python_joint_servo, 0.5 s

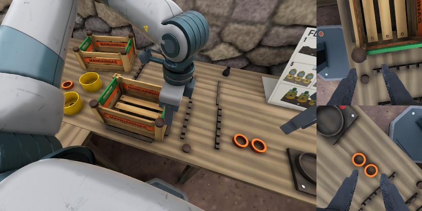R joints 100 53 -77 132 -72 101 41, 432 -242 228, 1 1 -100, -65 76 0, 46. L joints 111 28 -97 140 -75 79 25, 364 89 175, 0 1 -100, 100 10 0, 52. Torso joints 683. Base. Head 24 53. Camera 123 29 559, 54 24 -80, 40 -92 0
right.servo_j([1.745, 0.929, -1.349, 2.309, -1.255, 1.754, 0.718])
right.gripper.move(0.046)
left.servo_j([1.943, 0.482, -1.693, 2.437, -1.311, 1.372, 0.432])
left.gripper.move(0.052)
torso.move(0.683)
base.move(0.000, 0.000, 0.000)
head.move(0.412, 0.932)

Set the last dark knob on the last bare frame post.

right.servo_j([1.742, 1.352, -1.294, 2.292, -1.244, 1.871, 0.293])
left.servo_j([1.756, 0.186, -1.835, 2.363, -1.605, 1.282, 0.682])
